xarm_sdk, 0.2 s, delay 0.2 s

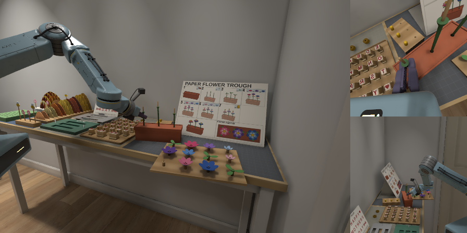R 641 161 890, 71 45 -54, 54 -84 0, 4. Camera 538 -556 1084, 33 91 -26, 94 -34 2
arm.set_servo_cartesian([641.5, 161.4, 889.8, 179.7, -57.0, 33.1])
arm.set_gripper_position(52)

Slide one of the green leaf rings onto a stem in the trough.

arm.set_servo_cartesian([641.8, 160.3, 890.0, 179.1, -57.0, 33.6])
arm.set_gripper_position(307)
